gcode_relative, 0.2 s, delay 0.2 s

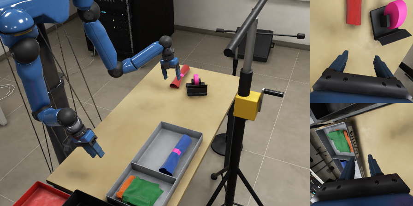R 393 -270 160, 42 12 -90, -91 1 -42, 40. L 422 445 141, 16 -1 -99, 99 0 16, 77. Base. Camera 1119 -992 1165, -40 69 -60, 89 46 -6

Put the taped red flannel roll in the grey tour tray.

T2 G91 G1 X-10.2 Y33.7 Z-2.7 A-0.1 B0.4 C0.9 S76.7
